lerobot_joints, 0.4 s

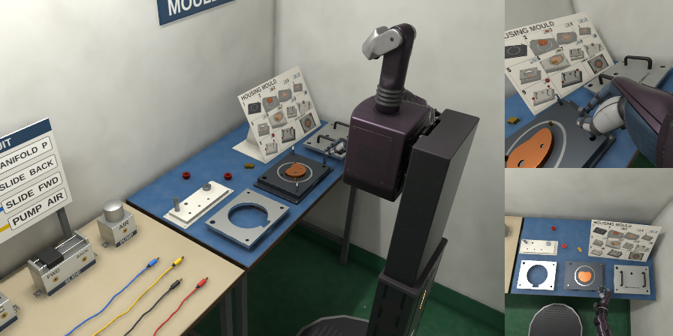R joints -42 51 6 117 -26 -29 148, 374 -356 103, 71 42 -57, 51 -86 0, 2, tips 13 28 105, 13 49 105, 6 37 53, -8 36 47, -18 35 42. Torso joints 772. Base. Camera -303 1028 1070, 50 -66 -57, -80 -60 0
{"j1.pos": -42.2, "j2.pos": 50.6, "j3.pos": 6.2, "j4.pos": 117.0, "j5.pos": -25.7, "j6.pos": -28.6, "j7.pos": 147.6, "grip.pos": 3, "thumb_x.pos": 13.4, "thumb_y.pos": 28.1, "thumb_z.pos": 104.6, "index_x.pos": 13.2, "index_y.pos": 48.9, "index_z.pos": 105.2, "middle_x.pos": 5.7, "middle_y.pos": 37.4, "middle_z.pos": 53.3, "ring_x.pos": -8.4, "ring_y.pos": 35.7, "ring_z.pos": 47.2, "little_x.pos": -18.1, "little_y.pos": 34.9, "little_z.pos": 42.4, "t1.pos": 772.1, "forward.pos": 0.0, "left.pos": 0.0, "turn_left.pos": 0.0}

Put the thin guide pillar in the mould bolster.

{"j1.pos": -41.5, "j2.pos": 50.0, "j3.pos": 5.6, "j4.pos": 116.3, "j5.pos": -26.0, "j6.pos": -28.3, "j7.pos": 147.4, "grip.pos": 0, "thumb_x.pos": 14.6, "thumb_y.pos": 37.2, "thumb_z.pos": 102.0, "index_x.pos": 14.3, "index_y.pos": 41.4, "index_z.pos": 103.0, "middle_x.pos": 5.6, "middle_y.pos": 37.4, "middle_z.pos": 53.2, "ring_x.pos": -8.7, "ring_y.pos": 35.0, "ring_z.pos": 47.1, "little_x.pos": -17.7, "little_y.pos": 34.5, "little_z.pos": 42.7, "t1.pos": 772.1, "forward.pos": 0.0, "left.pos": 0.2, "turn_left.pos": 0.0}
